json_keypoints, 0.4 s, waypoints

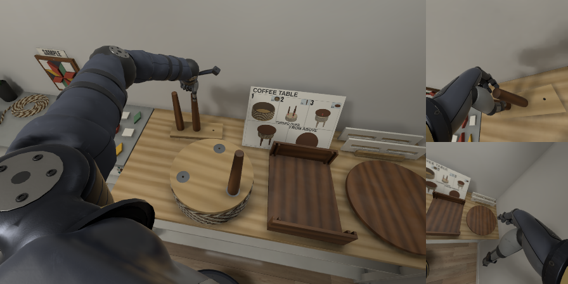R 442 -303 1450, 0 0 -100, 100 0 0, 96, tips 15 -12 123, 21 106 124, 4 106 125, -13 107 122, -28 104 102. L 649 564 1049, 0 0 -100, -68 -73 0, 22, tips 15 -19 125, 15 -70 126, 6 -44 74, -10 -40 66, -21 -39 59. Base. Head 37 52. Camera 111 45 1642, 49 37 -78, 60 -80 0
{"right": {"points": [442.6, -303.1, 1570.3, 384.5, -303.1, 1450.3, 500.5, -303.1, 1450.2], "thumb": [14.9, -12.1, 123.1], "index": [21.1, 105.6, 124.2], "middle": [4.0, 106.3, 125.3], "ring": [-12.5, 106.7, 121.6], "little": [-28.1, 104.4, 102.2]}, "left": {"points": [649.4, 563.5, 1169.1, 634.8, 548.3, 1049.1, 663.5, 579.3, 1049.1], "thumb": [15.0, -19.3, 124.5], "index": [15.2, -69.5, 125.9], "middle": [6.3, -43.5, 73.9], "ring": [-9.6, -40.1, 65.5], "little": [-21.3, -39.4, 59.1]}, "base": [0.0, 0.0, 0.000], "head": [0.648, 0.901]}

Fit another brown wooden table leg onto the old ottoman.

{"right": {"points": [442.4, -302.9, 1569.8, 384.4, -302.9, 1449.8, 500.4, -303.0, 1449.8], "thumb": [14.9, -12.0, 123.1]}, "left": {"points": [649.4, 563.5, 1165.1, 639.0, 552.8, 1045.1, 659.3, 574.8, 1045.1], "thumb": [15.1, -25.7, 124.6], "index": [15.2, -60.2, 125.9], "middle": [6.3, -43.9, 73.4], "ring": [-9.6, -40.1, 65.7], "little": [-20.7, -39.7, 58.3]}, "base": [-0.5, 0.0, 0.000], "head": [0.647, 0.901]}
